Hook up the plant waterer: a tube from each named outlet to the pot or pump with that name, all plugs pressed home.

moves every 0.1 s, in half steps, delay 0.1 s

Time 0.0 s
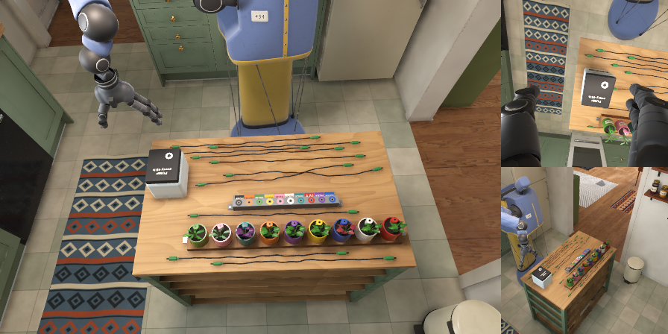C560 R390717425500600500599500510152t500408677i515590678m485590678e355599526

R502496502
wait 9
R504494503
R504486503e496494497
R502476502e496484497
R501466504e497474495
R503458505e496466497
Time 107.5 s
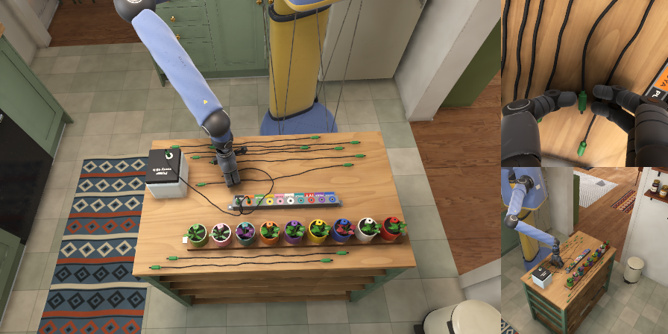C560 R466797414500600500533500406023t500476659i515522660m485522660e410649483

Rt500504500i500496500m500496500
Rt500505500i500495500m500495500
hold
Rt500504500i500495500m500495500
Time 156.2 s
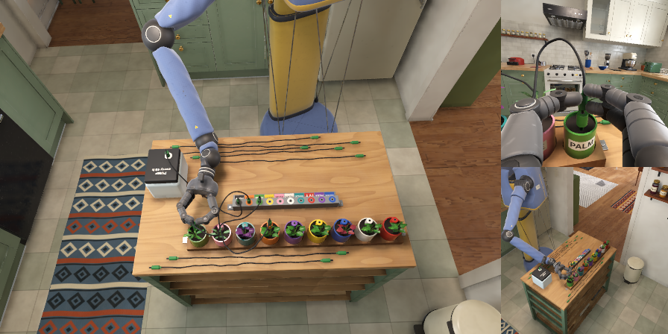C560 R440764350484496401401499516002t500485660i515507663m485513661e409702512

R502502502
hold
hold
R501504504
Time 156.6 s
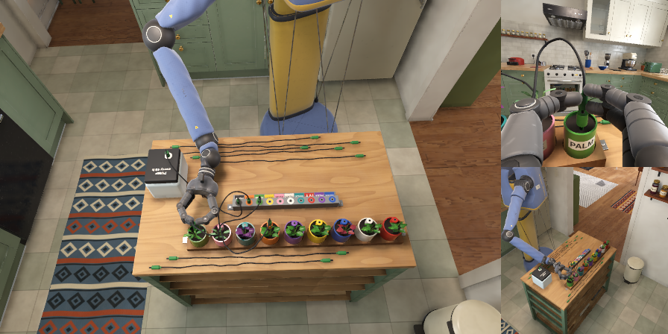C560 R440764350484496401401499516002t500485660i515507663m485513661e409702512

R501508504
hold
R501508504
R501508504500500500500
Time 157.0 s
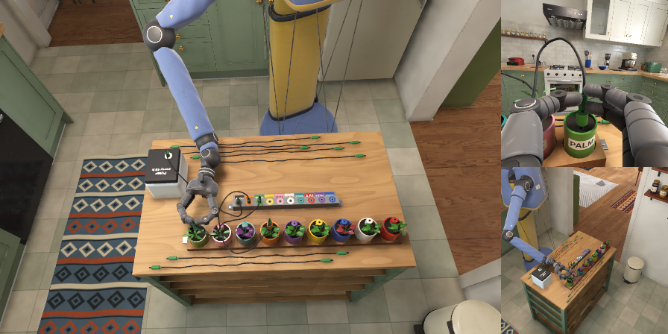C560 R440764350484496401401500516002t500485660i515507663m485513661e409702512

hold
hold
R501512504
R501522504
R503526505
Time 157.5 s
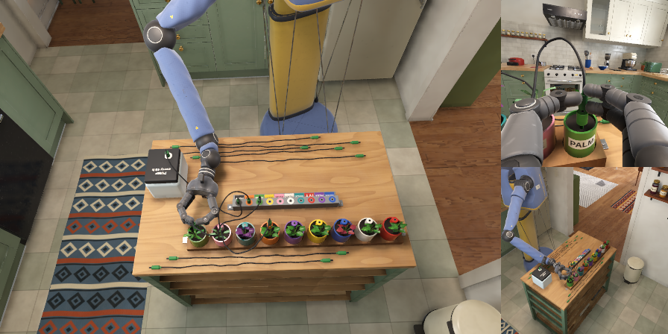C560 R440765350484496401401500516002t500485660i515507663m485512661e410703512

R503526505
R502520502t500525481i500476483m500479487
R502518502
R501508504
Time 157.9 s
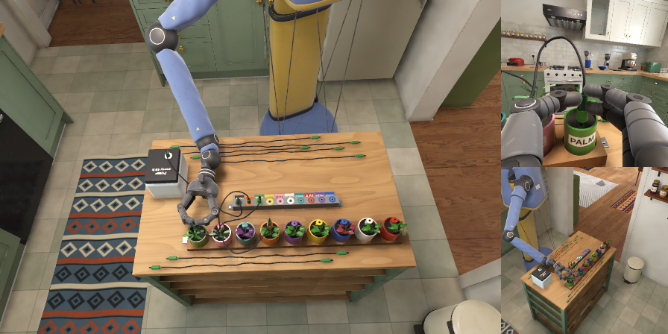C560 R440766350484495401401500516002t500485660i515507663m485512661e411705512

R502500502
R502498502
R503498505
hold
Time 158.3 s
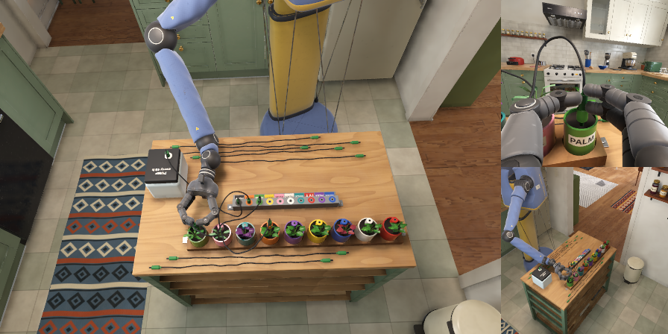C560 R440766350484496401401500516002t500485660i515507663m485512661e410704512

hold
R501494504
hold
hold
hold
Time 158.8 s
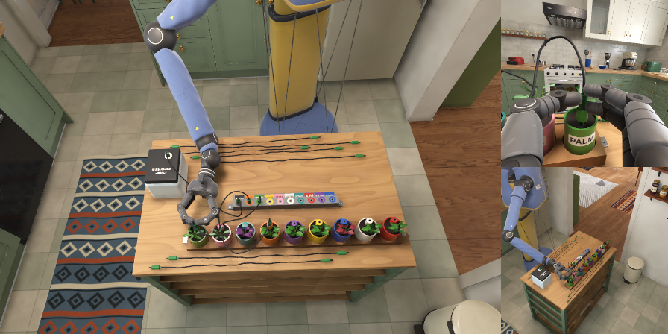C560 R440766350484496401401500516002t500485660i515507663m485512661e409703512

hold
R502496502t500520485i500483487m500484490
R504498503t500507493i500498494m500497496
Rt500494498i500512497m500508499
Rt500491499i500515498m500510499
Rt500490500i500515499m500510500
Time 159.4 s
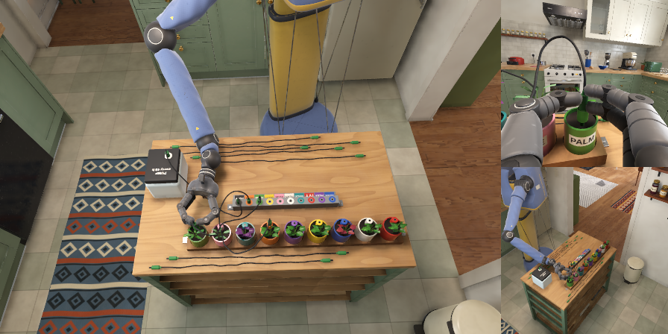C560 R440766350484496401401500516007t500484658i515512659m485515659e410704512

Rt500494501i500508501m500506501
Rt500498500i500502500m500502500
hold
Rt500501500i500499500m500499500
hold
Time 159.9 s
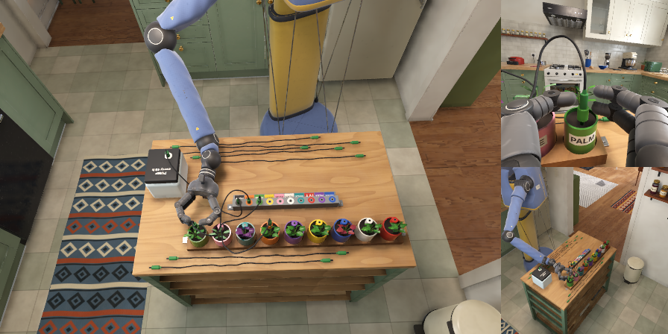C560 R440766350484496401401500516023t500476658i515522660m485522660e410704512

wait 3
R503478519
R503458537
R505436549495498503500
R510422558493492507500
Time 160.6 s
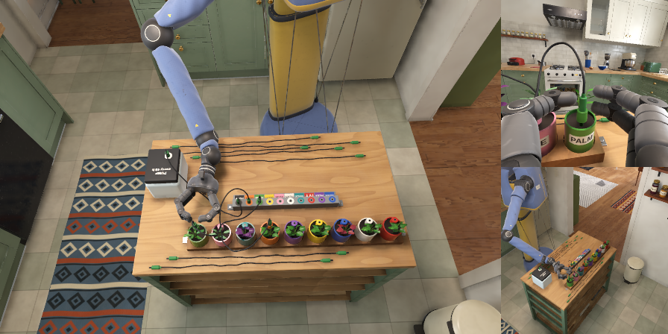C560 R440761355484496401401499516023t500476658i515522660m485522660e404697515

R533430563495480522500
R562446563497468536500e465420503
R587470553498460546500
R606492539499456552500
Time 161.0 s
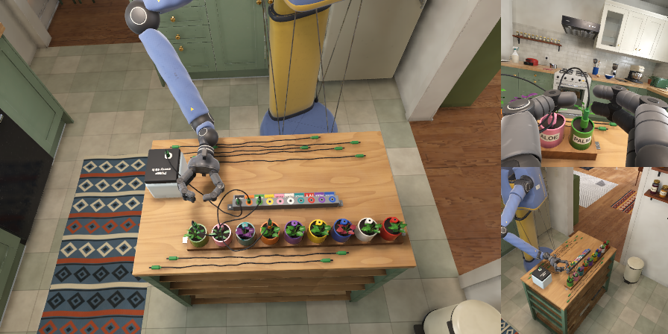C560 R450748368502492400402480499023t500476658i515522660m485522660e396679516

R613508532497456552500
R611510530495456550500
R613512530495454548500
R613514530493456548500
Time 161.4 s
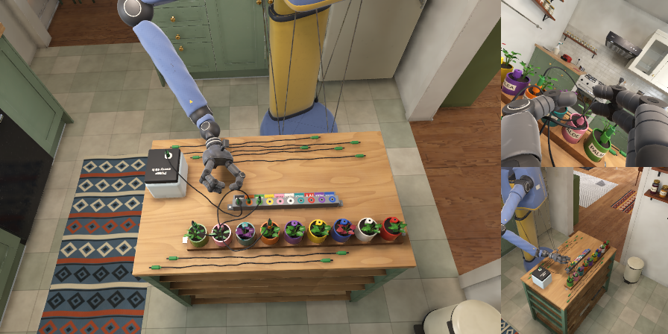C560 R475750375535497406421445472023t500476658i515522660m485522660e395674515

R613516532492456545500
R612516534492454543500
R612518534490454541500e507492481
R612518536488454539500e512498475
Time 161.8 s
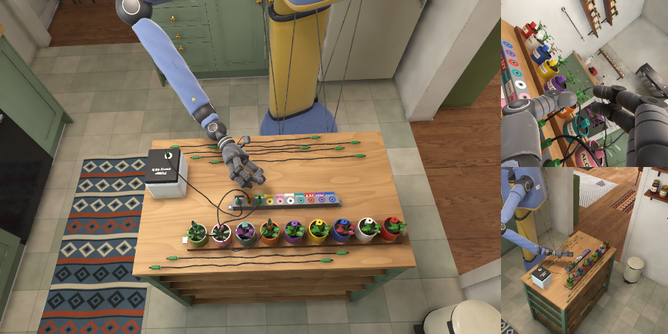C560 R500754382561508422456421457023t500476658i515522660m485522660e396673512

R612518538486454538500
R611520540484452540500
R611520542483452538500
R611520542481452538500
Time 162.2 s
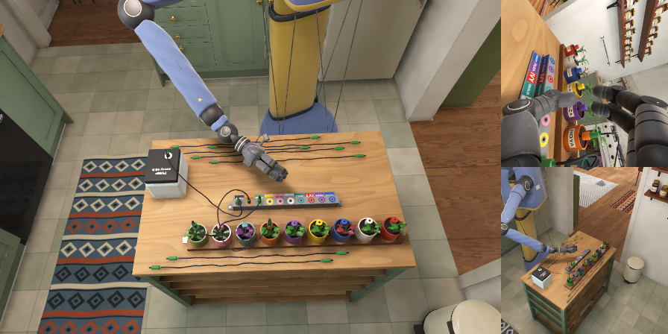C560 R524760391580521443495409459023t500476658i515522660m485522660e400675507

R611520544479450537500
R611520546476448539500
R608522550474446539500e545518440
R606520549472444538500
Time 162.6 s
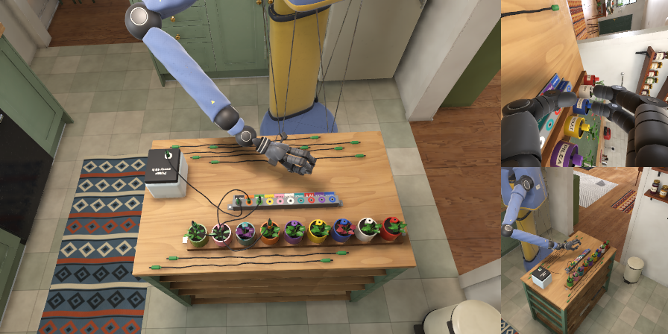C560 R551766402588539472536408486023t500476658i515522660m485522660e407679497

R602520549470442538500
R596520550470440538500
R590518547468440538500
R582518546469440536500
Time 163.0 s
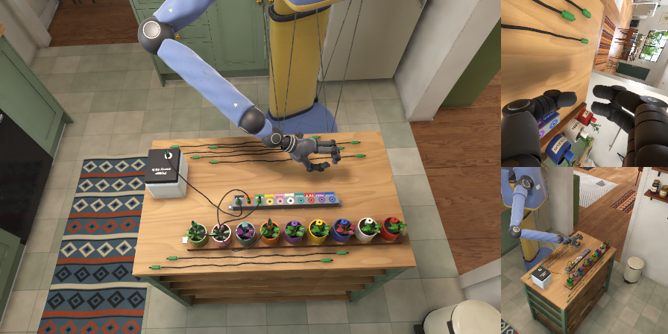C560 R569771412583556494556420521023t500476658i515522660m485522660e421683481

R574518545469440536500e592496410
R569516540469440536500
R563514539469440536500
R557514538469440536500
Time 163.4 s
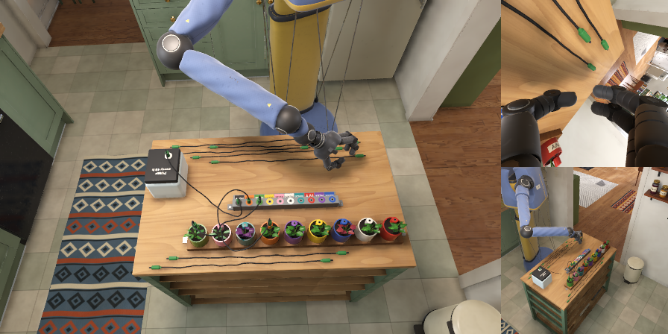C560 R584777421564576511554445564023t500476658i515522660m485522660e441683463

R552514536469440536500
R546516535471440536500
R540518532472440538500
R537520527472442540500e637472433
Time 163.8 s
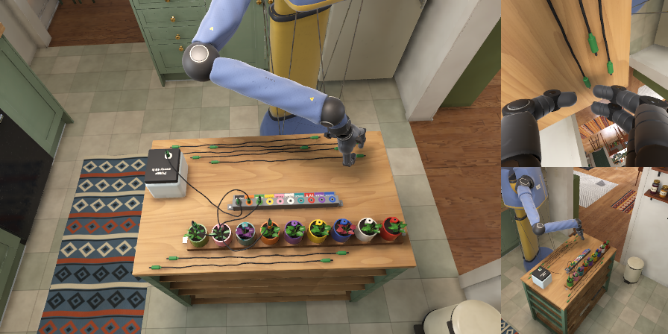C560 R593782429537592514529474592023t500476658i515522660m485522660e465680448

R529524520474452541500e636468440
R520528515477466537500e633452446
R511524510481478532500e617444456
R504514503486488524500e589452470
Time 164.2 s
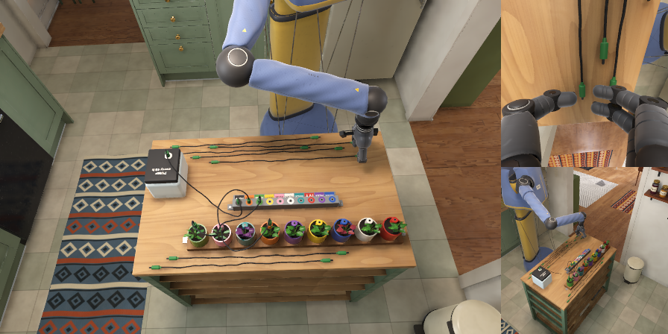C560 R598789432506600503501497600023t500476658i515522660m485522660e491670437

R502506502494494513500e551474485
hold
hold
hold
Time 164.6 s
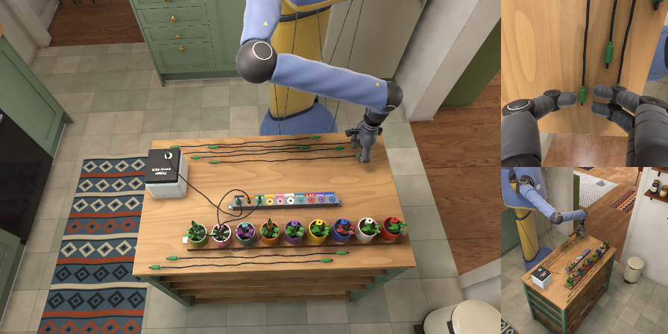C560 R598790432500600500498500600023t500476658i515522660m485522660e497666435

R502510500
R504522501
R504528503
R502524502
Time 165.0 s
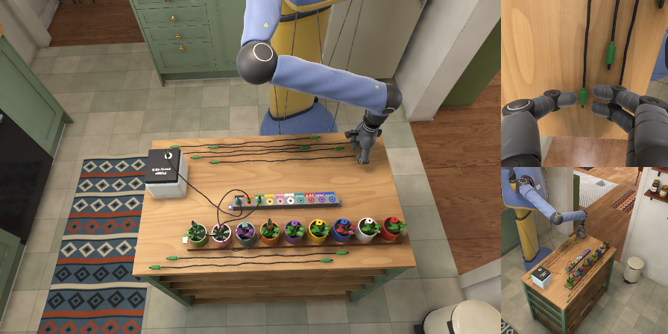C560 R598794432500600500498500600023t500476658i515522660m485522660e499669436

R500514502
R500506502
hold
hold
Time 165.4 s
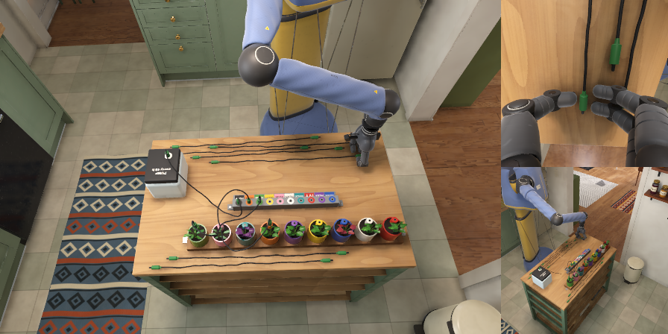C560 R598797432500600500498500600023t500476658i515522660m485522660e499671436

Rt500504500i500496500m500496500
Ri500495500m500495500
Rt500504500
Rt500503500i500495500m500495500
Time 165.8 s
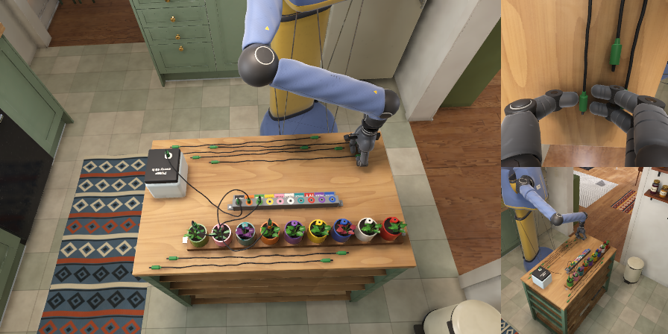C560 R598797432500600500498500600015t500480658i515518660m485518660e499671436

Rt500503500i500495500m500495500
Rt500503500i500495500m500495500
Rt500504500i500495500m500495500
Rt500504500i500495500m500495500
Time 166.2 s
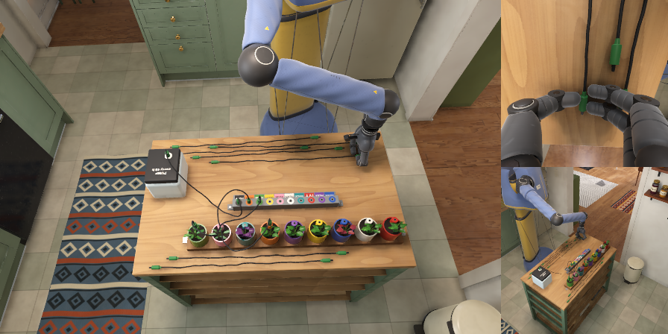C560 R598797432500600500498500600007t500483659i515513660m485513660e499671436

Rt500499500i500495500m500501500
Ri500495500m500501500
Ri500495500
Ri500495500
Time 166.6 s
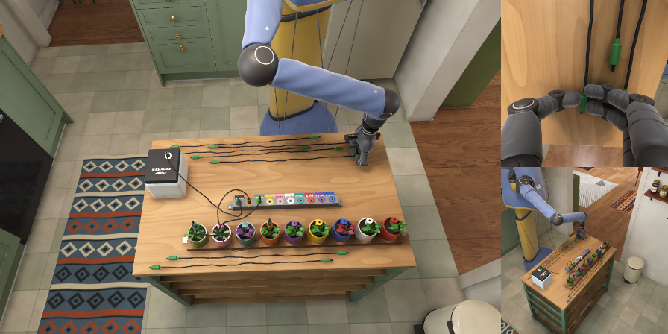C560 R598797432500600500498500600006t500482659i515507661m485513660e499671436

Rt500501500i500498500m500499500
Rt500510495i500494496m500492496
Rt500519489i500487491m500485492
Rt500525484i500481487m500480488
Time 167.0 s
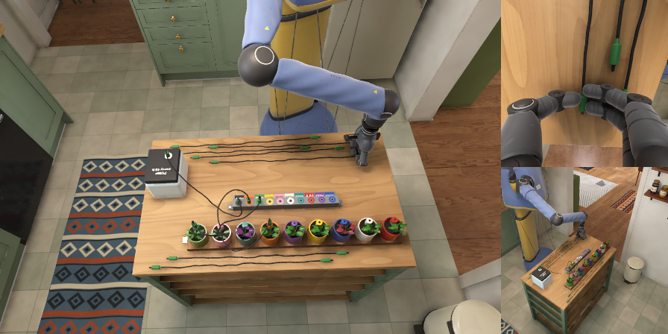C560 R598797432500600500498500600003t500484659i515507661m485512660e499671436

Ri500481486
R501500504t500524483i500480486
R501502504t500524483m500479487
R502502502
hold
